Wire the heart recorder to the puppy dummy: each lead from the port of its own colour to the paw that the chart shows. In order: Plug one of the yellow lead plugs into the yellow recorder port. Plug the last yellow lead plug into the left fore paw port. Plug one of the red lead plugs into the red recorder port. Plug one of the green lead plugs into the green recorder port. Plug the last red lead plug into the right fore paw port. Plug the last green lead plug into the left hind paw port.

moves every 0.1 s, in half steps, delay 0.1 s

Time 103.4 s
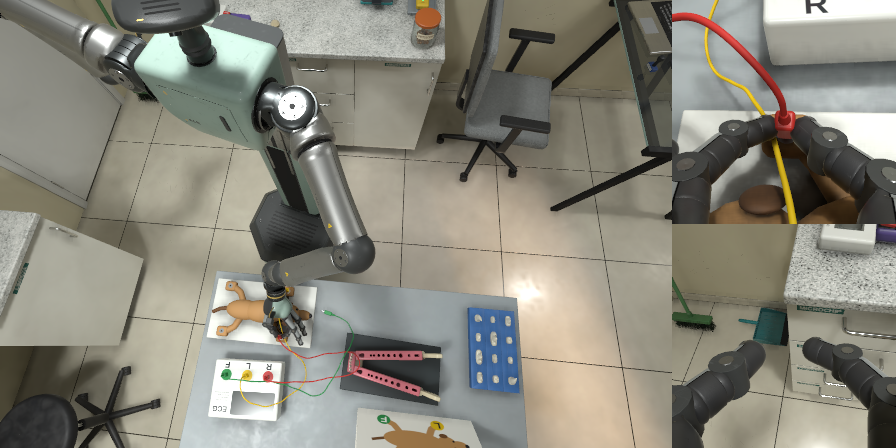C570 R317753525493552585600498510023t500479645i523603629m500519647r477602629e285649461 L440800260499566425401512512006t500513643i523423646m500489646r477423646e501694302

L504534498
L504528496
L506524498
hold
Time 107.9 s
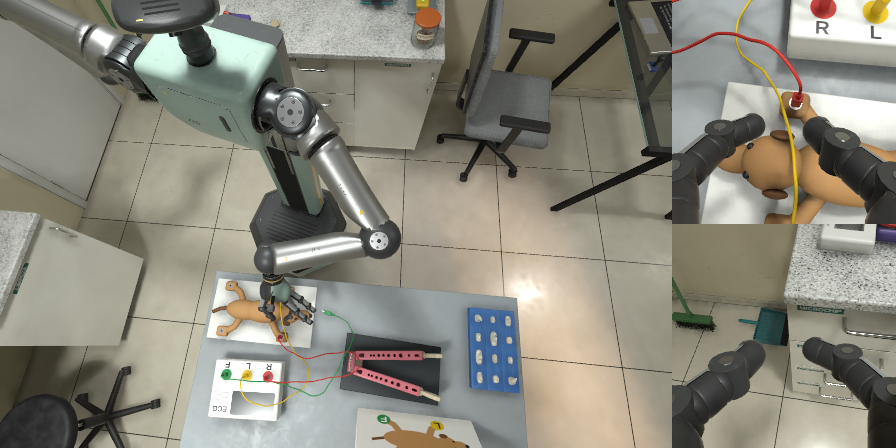C570 R317753525493552585600498510023t500479645i523603629m500519647r477602629e285649461 L447768272500579438400500500023t500521645i523403634m500480646r477398629e519691311

L582442499545466521500i500497498e568408534
L582464497547464523500
L576484495547464525500i500496497
L573500493546466527500i500496496
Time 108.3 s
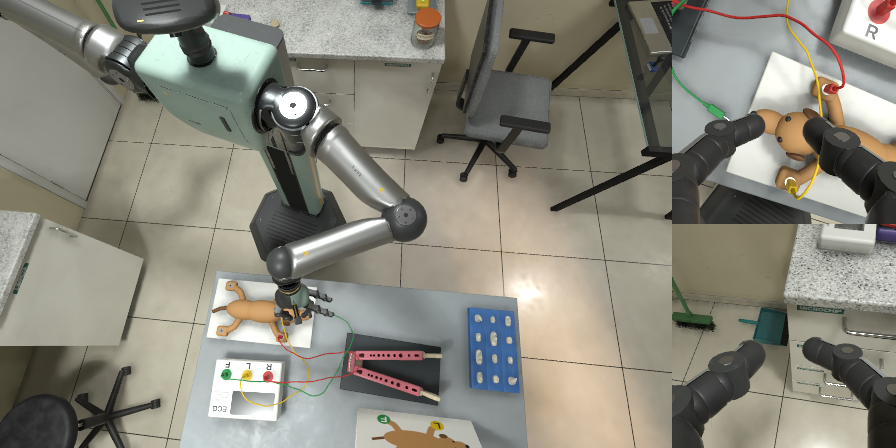C570 R317753525493552585600498510023t500479645i523603629m500519647r477602629e285649461 L464758272499594465405489472023t500521645i523401633m500480646r477398629e533678320

L573518493546466527500
L572532495546464527500i500497497
L568548494547464525500i500498498
L562562496545466525500
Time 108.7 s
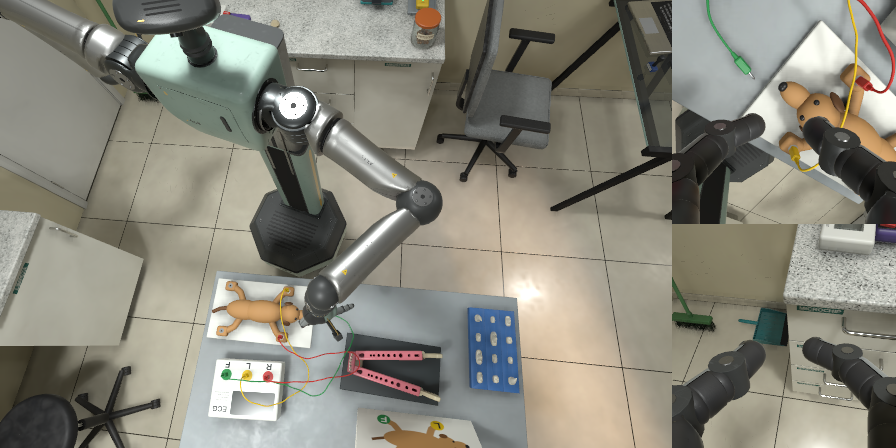C570 R317752525493552585600498510023t500479645i523603629m500519647r477602629e285649461 L481765271482598501421486440023t500521645i523401632m500480646r477398629e537678325

L556582498545466525500
L548596501543468523500
L534602502535472520500i500497498
L518596503525478516500
